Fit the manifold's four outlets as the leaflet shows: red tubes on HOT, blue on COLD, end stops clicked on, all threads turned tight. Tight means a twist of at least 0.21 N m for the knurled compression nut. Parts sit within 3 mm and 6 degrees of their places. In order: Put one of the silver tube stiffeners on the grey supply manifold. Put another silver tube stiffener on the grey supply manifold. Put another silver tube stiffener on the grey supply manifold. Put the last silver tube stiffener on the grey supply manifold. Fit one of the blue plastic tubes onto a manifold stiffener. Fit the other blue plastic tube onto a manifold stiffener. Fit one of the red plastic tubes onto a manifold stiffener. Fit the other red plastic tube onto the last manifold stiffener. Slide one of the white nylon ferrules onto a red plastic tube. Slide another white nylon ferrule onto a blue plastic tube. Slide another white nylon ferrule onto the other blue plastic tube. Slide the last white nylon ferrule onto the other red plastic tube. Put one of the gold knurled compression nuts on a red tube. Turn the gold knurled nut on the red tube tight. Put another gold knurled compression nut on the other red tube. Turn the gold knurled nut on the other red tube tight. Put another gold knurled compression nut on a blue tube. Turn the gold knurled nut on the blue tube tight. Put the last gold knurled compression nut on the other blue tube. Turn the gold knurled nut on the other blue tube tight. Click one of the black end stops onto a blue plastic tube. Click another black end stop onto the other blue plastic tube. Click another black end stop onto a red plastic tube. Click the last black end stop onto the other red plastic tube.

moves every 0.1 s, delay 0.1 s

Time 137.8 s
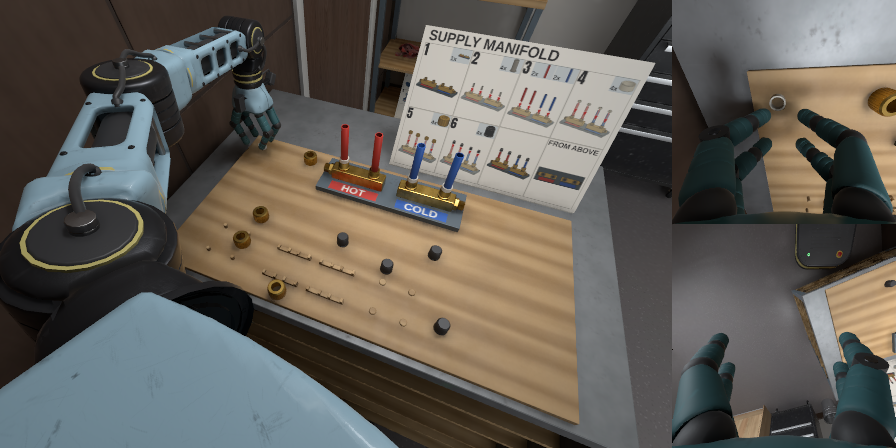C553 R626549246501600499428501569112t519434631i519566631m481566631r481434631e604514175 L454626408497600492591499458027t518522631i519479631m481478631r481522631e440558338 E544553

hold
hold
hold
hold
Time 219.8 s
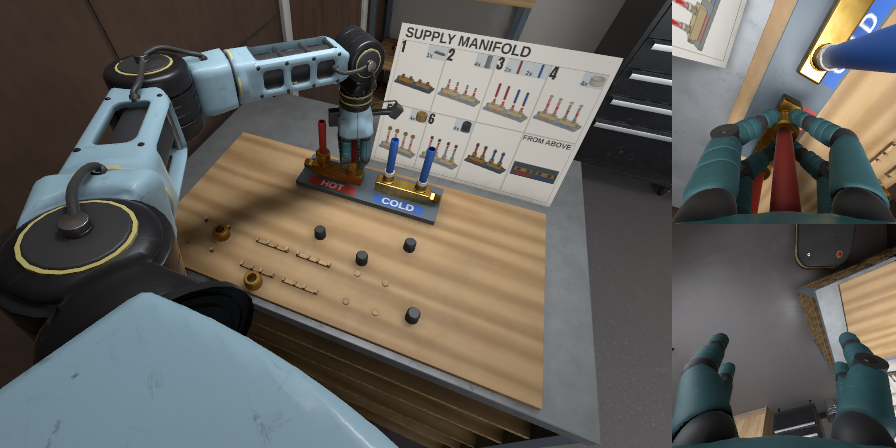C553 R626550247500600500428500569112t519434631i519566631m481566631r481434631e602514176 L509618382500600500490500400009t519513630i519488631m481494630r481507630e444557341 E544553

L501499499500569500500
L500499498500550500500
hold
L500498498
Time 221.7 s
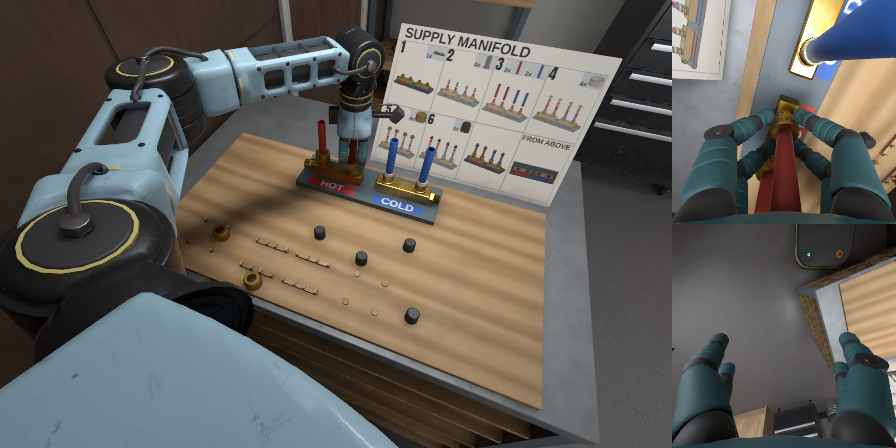C553 R626550247500600500428500569112t519434631i519566631m481566631r481434631e601514176 L509618382500600499513499401018t519516630i519482631m481487630r481513630e444558341 E544553

L500499499501425500500m500501500
L500499499501425500500e500499500
L500499499500425500500m500502500
L500499499500425500500r500499500
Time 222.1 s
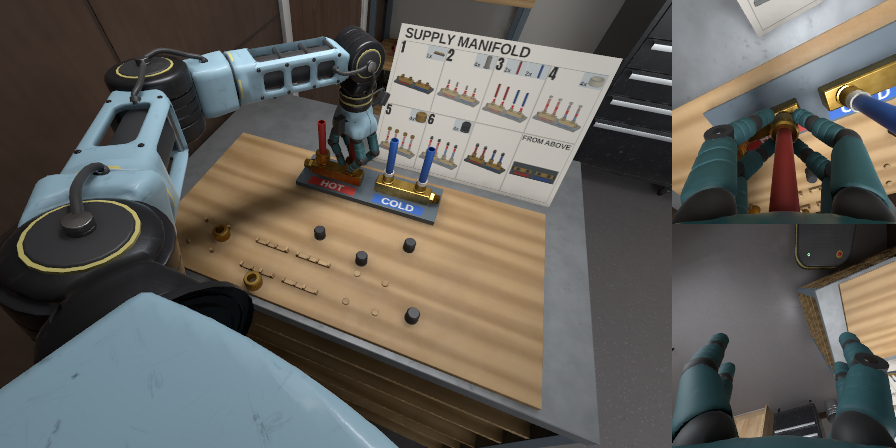C553 R626550247500600500428500569112t519434631i519566631m481566631r481434631e601514176 L509618382500600500582500442017t519516630i519482631m481487631r481514630e444558341 E544553

L500499499500424500500m500503499
L500500499500424500500
L500500499500424500500m500503499
L499500499500425500500m500503499
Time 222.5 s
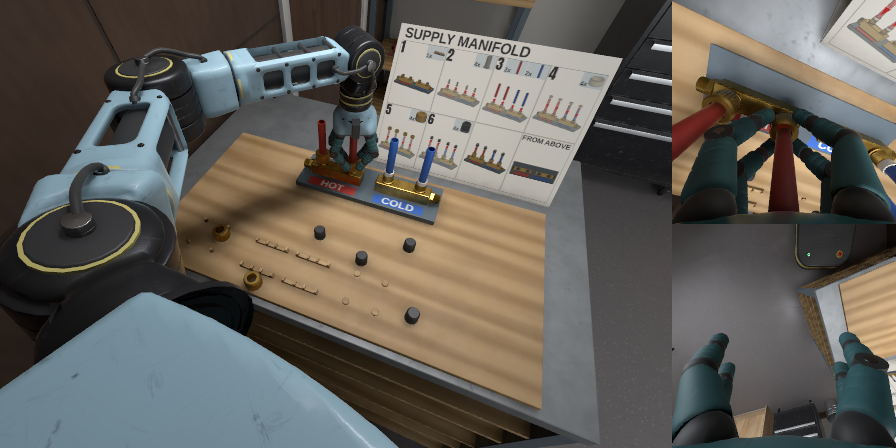C553 R626550247500600500428500569112t519434631i519566631m481566631r481434631e601514176 L509618382500600500598500521017t519516630i519482631m481487631r481513630e444558341 E544553

L499500500500425501500r500499500e503499501
L499500500500425501500m500504499
L499499500500425501500
L499499500500425500500
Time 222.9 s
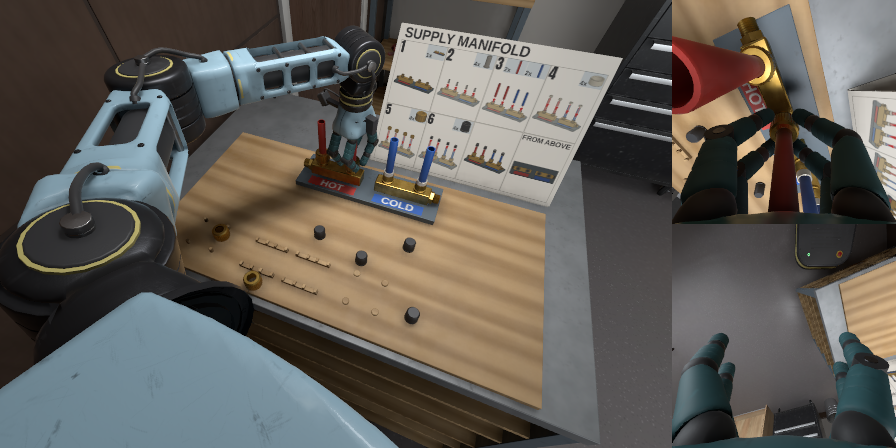C553 R626550247500600500428500569112t519434631i519566631m481566631r481434631e601514177 L509618382500600500560500580017t519516630i519482631m481488631r481513630e444558341 E544553

L499499500500425500500
L499499500500424500500
L499500499500424500500r500501500
L499500499500425500500
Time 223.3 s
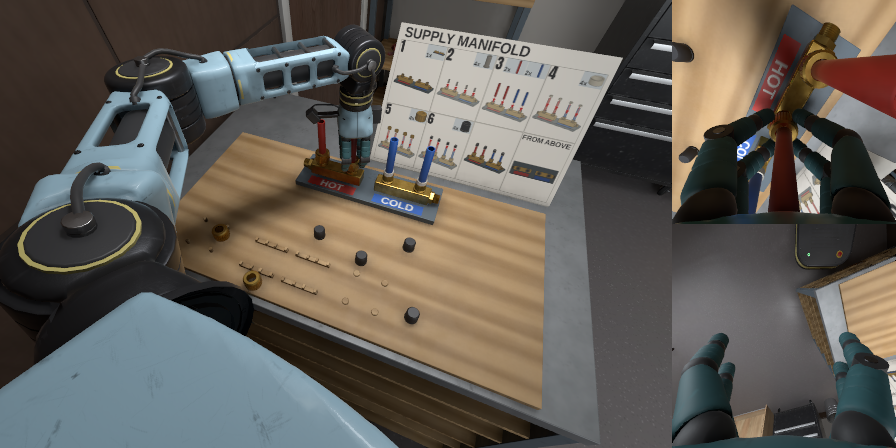C553 R626550247500600500428500569112t519434631i519566631m481566631r481434631e601514176 L509618382500600500472500596017t519516630i519482631m481489631r481512630e444559341 E544553

L499500499500425500500m500503499
L499499499500425500500e503500501
L499499499500425500500m500502499
L498499499500425500500
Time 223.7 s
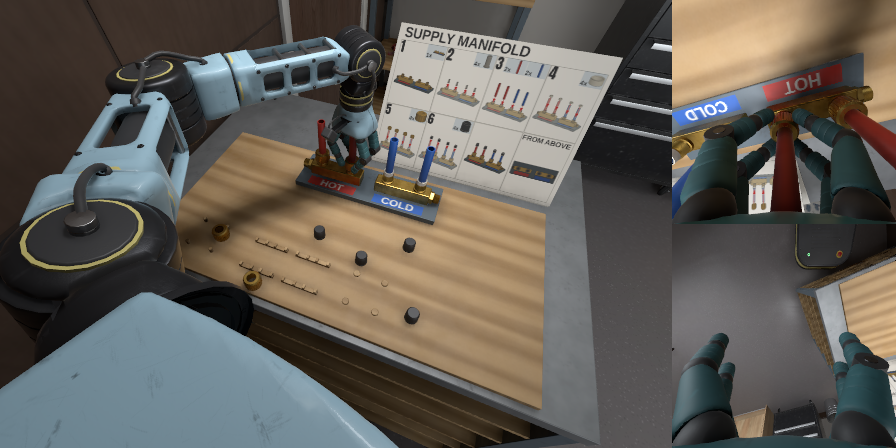C553 R626550247500600500428500569112t519434631i519566631m481566631r481434631e601514176 L509618382500600500416500554018t519516630i519482631m481489631r481513630e444559341 E544553

L498499499500428500500
L499500499500447500500
hold
Lm500502499
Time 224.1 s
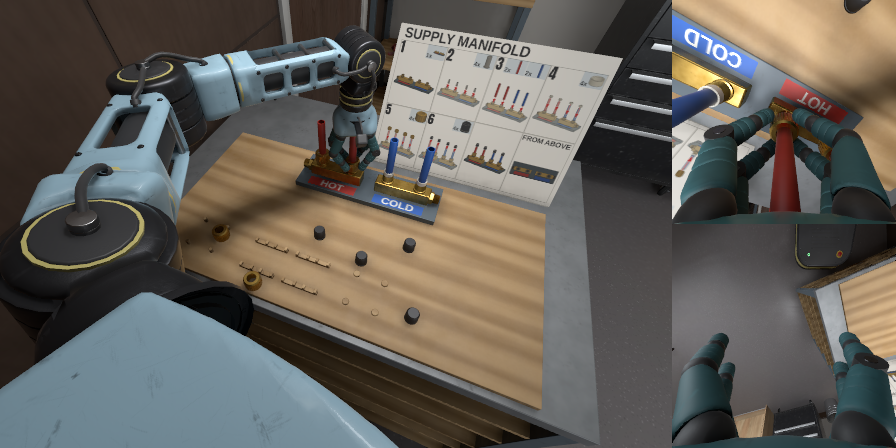C553 R626550247500600500428500569112t519434631i519566631m481566631r481434631e601514176 L509618382500600500401500486018t519516630i519482631m481489630r481513630e444559341 E544553

L499499499500496500500
hold
Lm500501499
hold
Lt499497501i500506500m500499500r500497501
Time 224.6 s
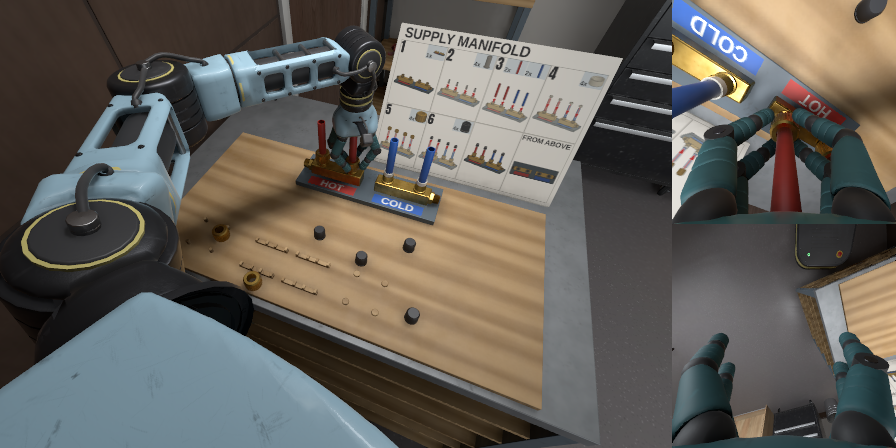C553 R626550247500600500428500569112t519434631i519566631m481566631r481434631e601514176 L509618382499600500402499479018t519516630i519482631m481489630r481513630e444560341 E544553

Lm500498501
Lt500496501i500506500m500498501r500497501
L500499499500501500500t500500499i500501499r500495500
Lr500494500
L500500499t500501499r500494499
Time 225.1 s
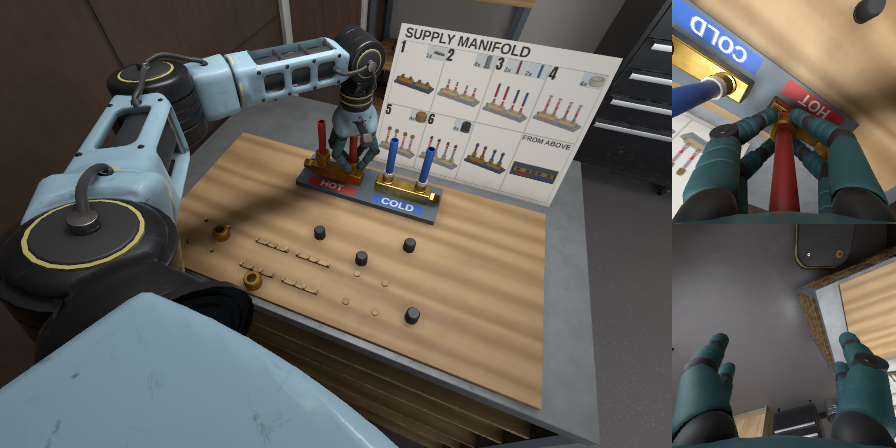C553 R626550247500600500428500569112t519434631i519566631m481566631r481434631e601514176 L509618382499600500402499479012t519514632i519485632m481487631r481511632e444560341 E544553

L500500499500504500500t500498499i500505498m500502499r500496498
L500499498500523500500t500494498i500511496m500508497r500492495
L500499499500545500500t500491497i500516494m500513495r500487493
L500499499500563500500i500514495m500510496
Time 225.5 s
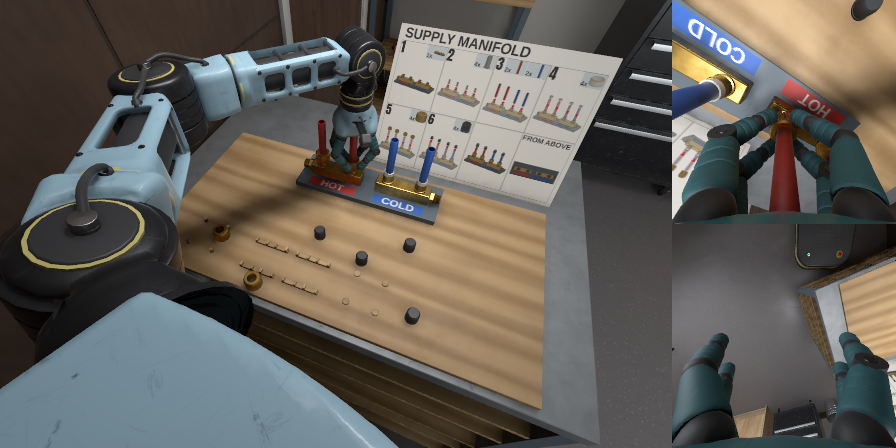C553 R626550247500600500428500569112t519434631i519566631m481566631r481434631e601514176 L509618382499600500400499492009t519512630i519487631m481489630r481509631e444560341 E544553

L499499499500572500500t500493498i500513495m500510496r500486494e501495501
L499499499500575500500i500513494r500485493
L499499499500575500500i500514494m500510495
L499499499500576500500t499493497m500511495
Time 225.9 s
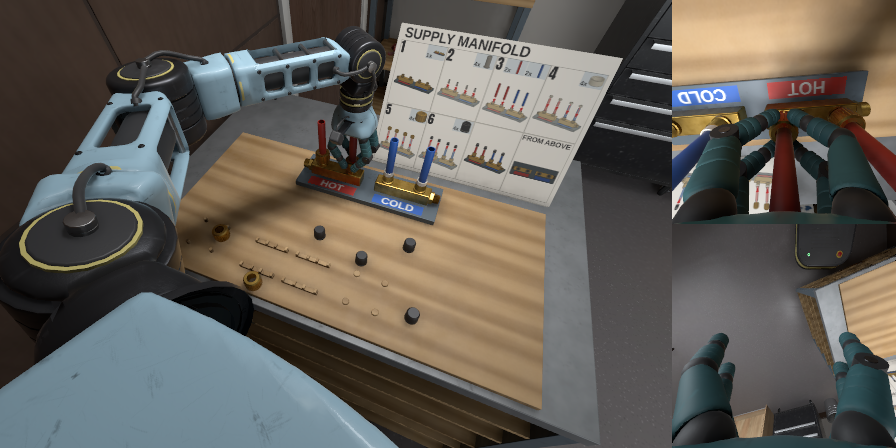C553 R626550247500600500428500569112t519434631i519566631m481566631r481434631e601514176 L509618382499600500416499555006t519511630i519488631m481491630r481508631e444559341 E544553

L499499499500576500500
L499499499500576500500
L499499499500576500500
L499498499500575499500
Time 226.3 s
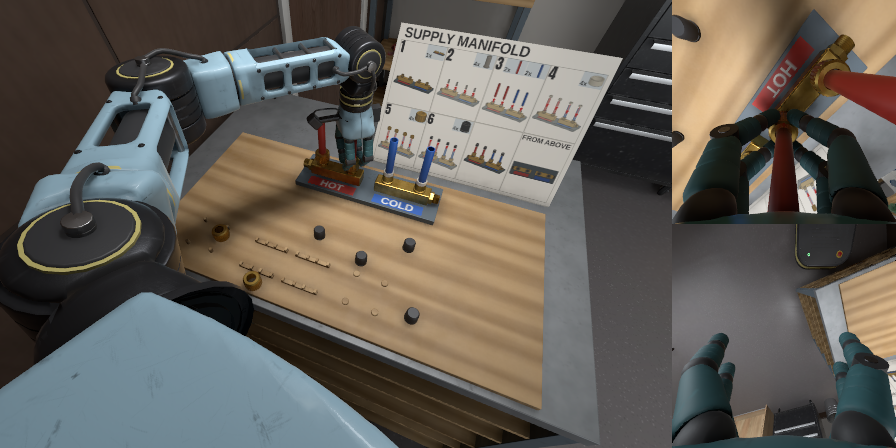C553 R626550247500600500428500569112t519434631i519566631m481566631r481434631e601514176 L509618382499600500483500599006t519510630i519488631m481491630r481508631e444558341 E544553

L499498499500576499500
L499498499500575499500
L499499499500576500500
L499499499500576500500
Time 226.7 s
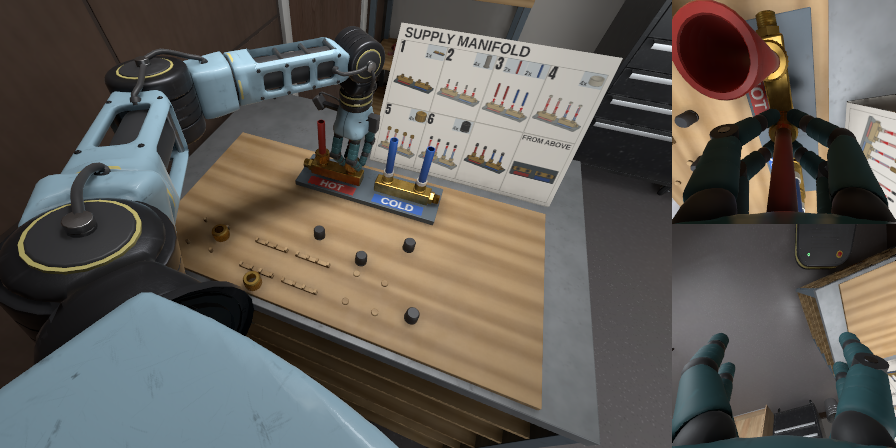C553 R626550247500600500428500569112t519434631i519566631m481566631r481434631e601514176 L509618382500600500569500572006t519510630i519488631m481491630r481508631e444559341 E544553

L499499500500576500500
L499498500500576499500e502497501
L499498500500575499500
L499498500500575499500
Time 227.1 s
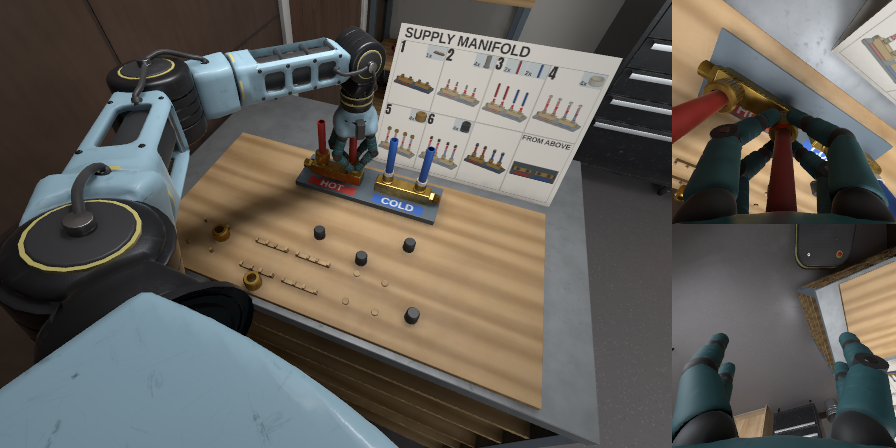C553 R626550247500600500428500569112t519434631i519566631m481566631r481434631e601514176 L509619382499600499600501508005t519510630i519488631m481491630r481508631e444559341 E544553

L499498500500574499500
L499498500500565499500
L499498500500554500500
L499498500500545500500
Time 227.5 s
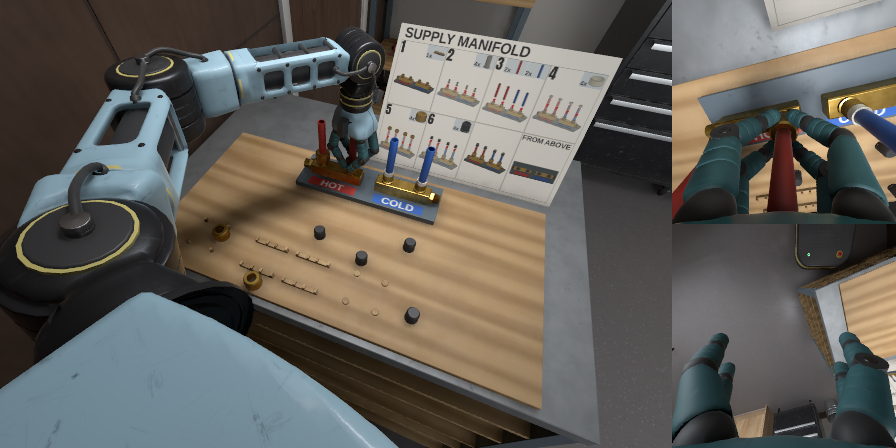C553 R626550247500600500428500569112t519434631i519566631m481566631r481434631e601514176 L509619382500600499570500429005t519510630i519489631m481491630r481508631e444558341 E544553

L500498500500539500500
L500498500500533499500
L500498500500527499500
L500498500500523499500
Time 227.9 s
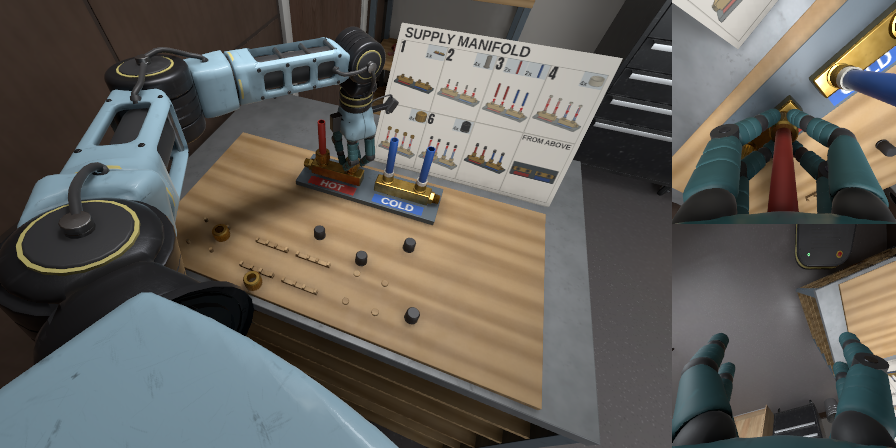C553 R626550247500600500428500569112t519434631i519566631m481566631r481434631e601514176 L509619382499600499535500406005t519510630i519489631m481491630r481508631e444558341 E544553

L500498500500522500500
L500498500500521500500
L500498500500521500500
L500498500500520500500
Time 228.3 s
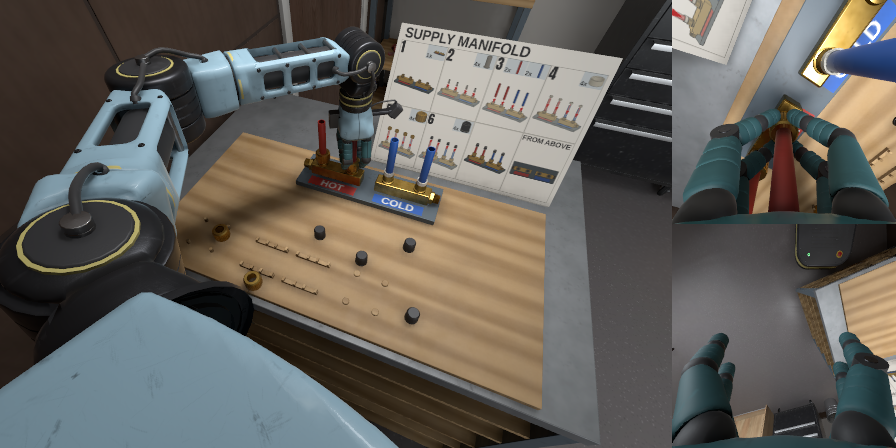C553 R626550247500600500428500569112t519434631i519566631m481566631r481434631e601514176 L509619382499600499511499401005t519510630i519489631m481491630r481508631e444558341 E544553

L500498500500520500500
L500498500500521500500
L500498499500521500500
L500498499500521499500
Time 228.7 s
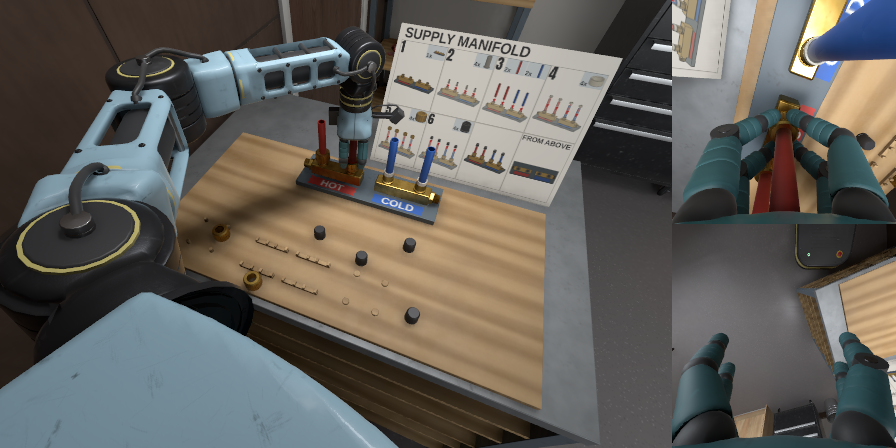C553 R626550247500600500428500569112t519434631i519566631m481566631r481434631e601514176 L509619382499600499489499401005t519510630i519489631m481492629r481508631e444558341 E544553

L500498499500521499500
L500498499500521499500e502497501
L500498499501520500500
L500498499501517500500
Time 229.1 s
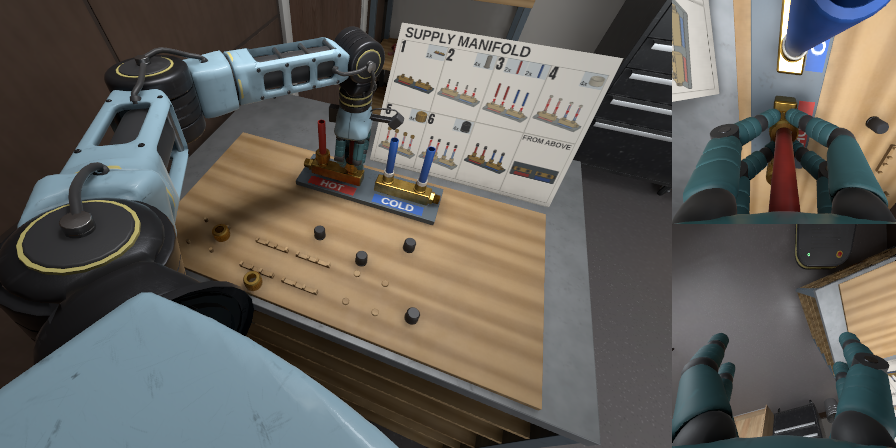C553 R626550247500600500428500569112t519434631i519566631m481566631r481434631e601514176 L509619382500600499470499405004t519509629i519489631m481493629r481509631e444558341 E544553

L500498499500513500500
L500498499500510500500
L500498499500508500500
L500498498500508500500
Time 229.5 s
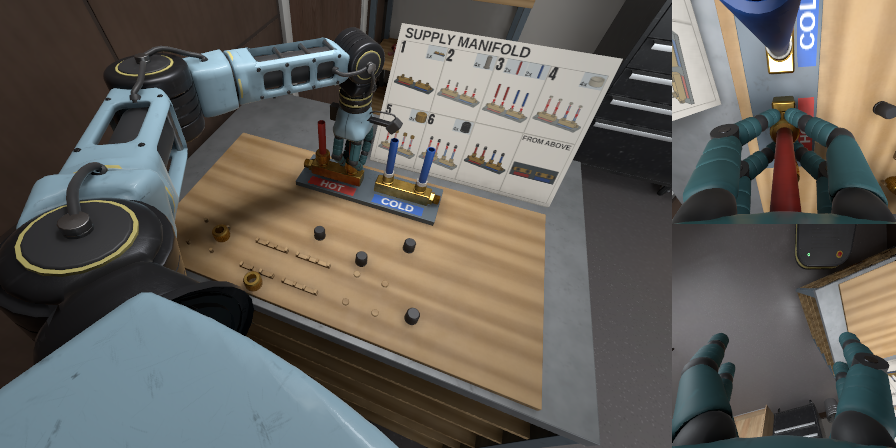C553 R626551247500600500428500569112t519434631i519566631m481566631r481434631e601514176 L509619382500600499454499411003t520508629i519489631m481495628r481508631e444558341 E544553

L500499499500500500500
hold
hold
hold
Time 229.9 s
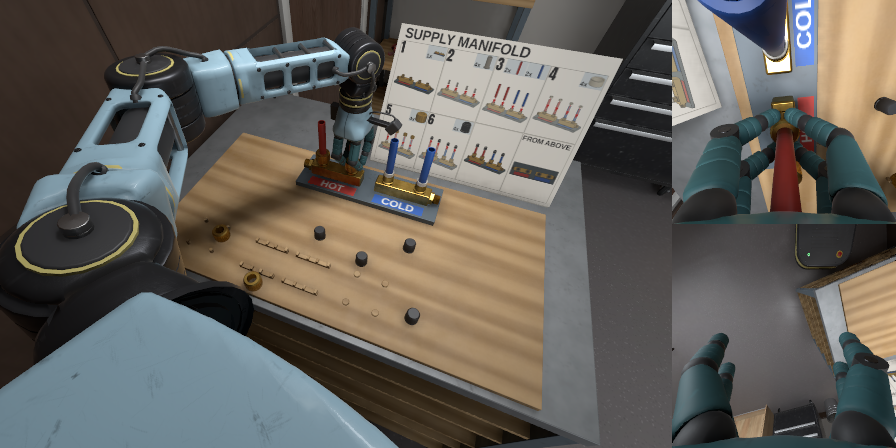C553 R626550247500600500428500569112t519434631i519566631m481566631r481434631e601514176 L509619382500600499453499412003t520508629i519489631m481496628r481507630e444558341 E544553

hold
Lt499495498i500514494
Lt499498499i500510495m500502498r500491495
Lt499505501i500501499m500494501r500502499
L500497498t499510502i500493501m500487503r500511501
L500487498t499511502i500492501m500485503r500512501
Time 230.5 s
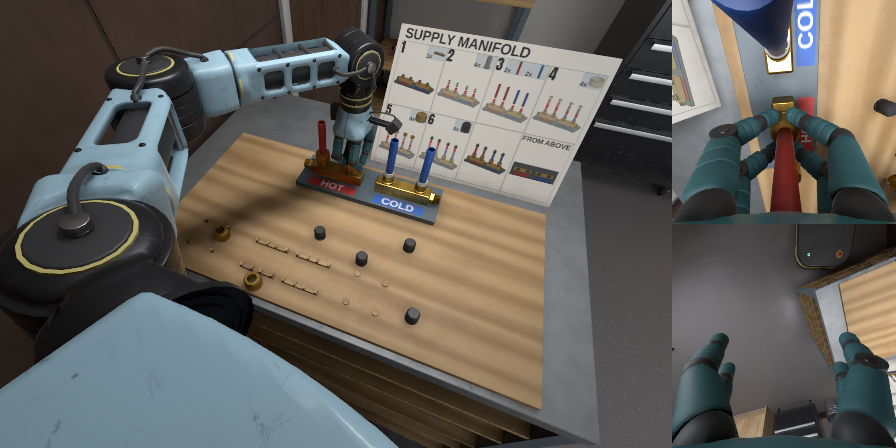C553 R626551247500600500428500569112t519434631i519566631m481566631r481434631e601514176 L509619382500600499454499411008t521511629i519487631m481492629r481510630e444558341 E544553

L499474498t499511502i500492501m500485503r500512501
L499457498t498505501i500496500m500492501r500508500
L499445499t499501500m500498500r500502500
L499443499t499499500r500499500
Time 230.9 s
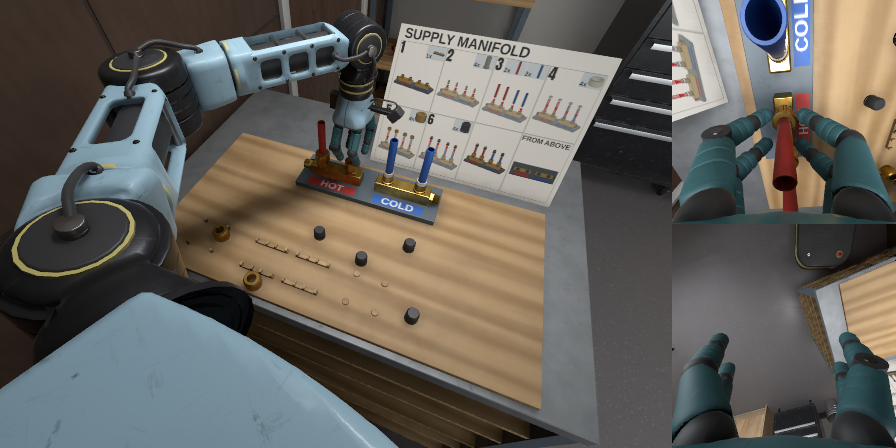C553 R626551247500600500428500569112t519434631i519566631m481566631r481434631e601514176 L509611382500600500454500411025t519521631i519480631m481479631r481521631e444556341 E544553

L499445499
L496451497t500499500m500501500
L491455494
L482461489
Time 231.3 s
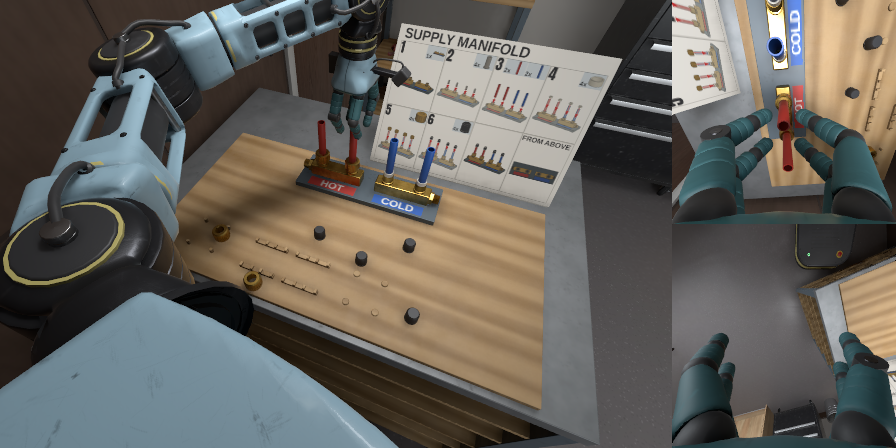C553 R626551247500600500428500569112t519434631i519566631m481566631r481434631e601514176 L508594382500600500454500411023t518520631i519480631m481480631r481520631e444551341 E544553

L472468484
L460481478
L450494473
L443509469
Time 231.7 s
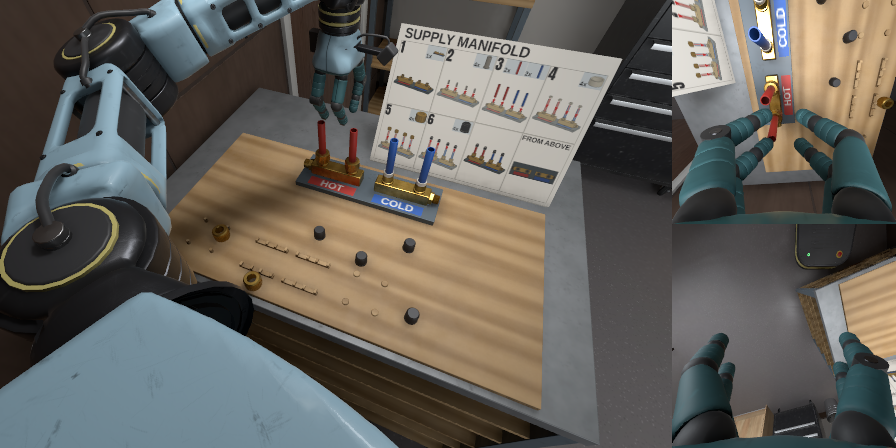C553 R626551247500600500428500569112t519434631i519566631m481566631r481434631e601514176 L497584376500600500453500411023t519520631i519480631m481480631r481520631e433549338 E544553

L440521467
L440530467
L442535467
L444539468
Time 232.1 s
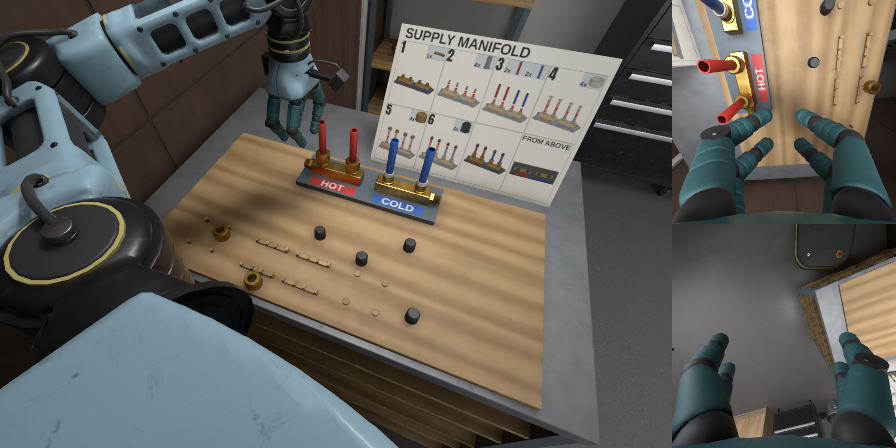C553 R626550247500600500428500569112t519434631i519566631m481566631r481434631e602514176 L479592366500600501454501411023t519520631i519480631m481480631r481520631e415549326 E544553

L445542468e456496451
L446544469e460495448
L447545469500499500500e466497448
L448545470
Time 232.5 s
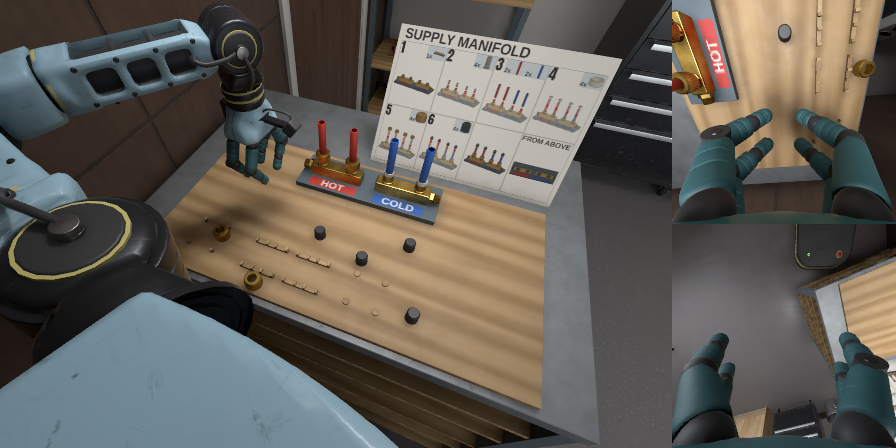C553 R626551247500600500428500569112t519434631i519566631m481566631r481434631e602514177 L464604358500600500454500411023t519520631i519480631m481480631r481520631e404548314 E544553

L450545471
L454542473
L460537476
L469529482
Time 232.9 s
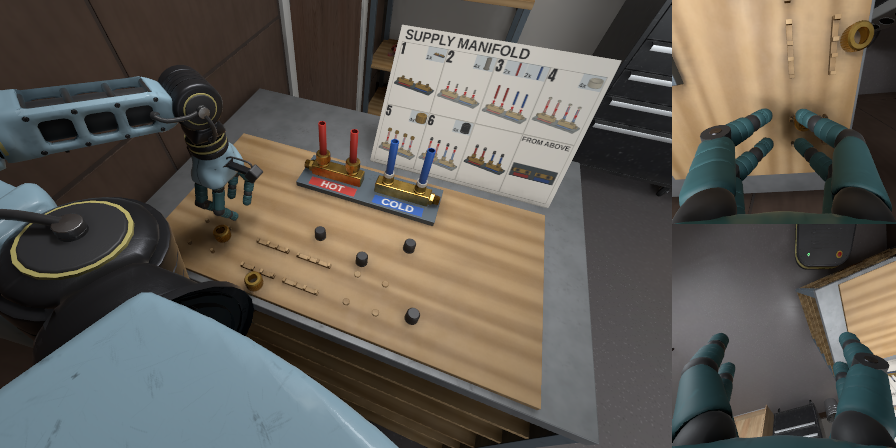C553 R626551247500600500428500569112t519434631i519566631m481566631r481434631e602514177 L447620349500600500454500411023t519520631i519480631m481480631r481520631e395546296 E544553

L478522487
L488513492
hold
hold
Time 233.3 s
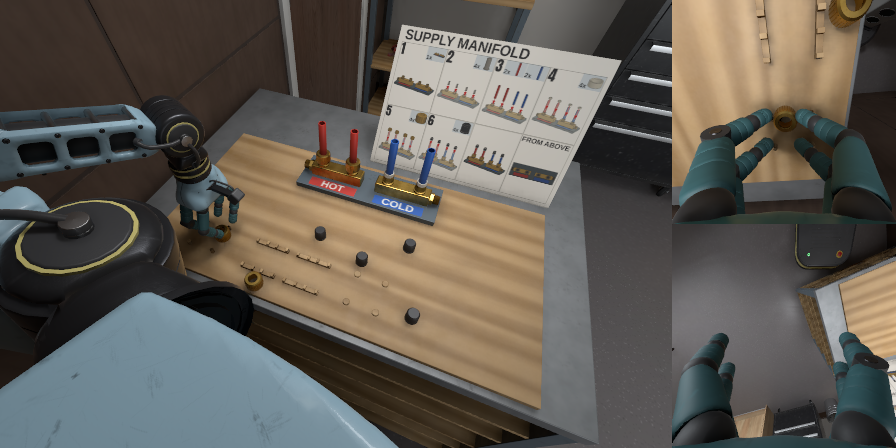C553 R626551247500600500428500569112t519434631i519566631m481566631r481434631e602514177 L442626346500600500454500411023t519520631i519480631m481480631r481520631e394544292 E544553

hold
hold
L499505499
L499510499
L499514499e500504503
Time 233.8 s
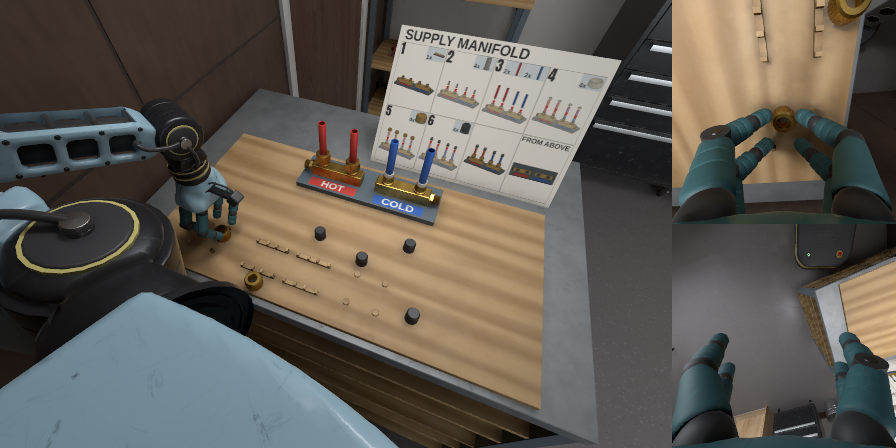C553 R626551247500600500428500569112t519434631i519566631m481566631r481434631e602514177 L442627346500600500454500411023t519520631i519480631m481480631r481520631e394544292 E544553

L499514499
L499512499
L500509499
hold
